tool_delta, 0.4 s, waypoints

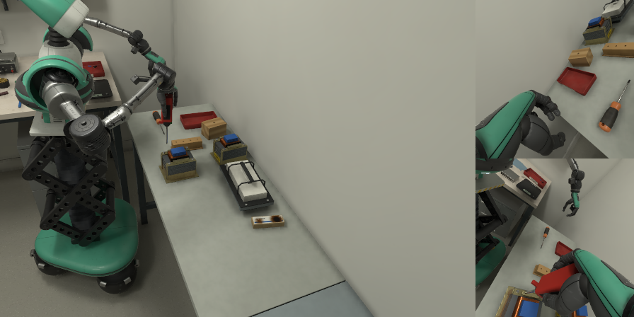R -229 718 1261, 6 100 -3, -17 4 98, 36, tips 16 20 124, 21 71 125, 3 71 125, -12 70 120, -27 68 109. L -348 812 1760, 0 100 0, -100 0 3, 30, tips 15 -24 124, 24 -69 125, 6 -69 125, -10 -41 66, -21 -39 60. Base. Camera 1005, 5 59 80, 100 -8 0

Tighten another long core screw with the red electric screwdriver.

R504533520501500522485t498536487i500481494m501490496r500494498l500500500 L500500500500500500499t500500500i500501500m500500500r500500500l500500500 B500500500
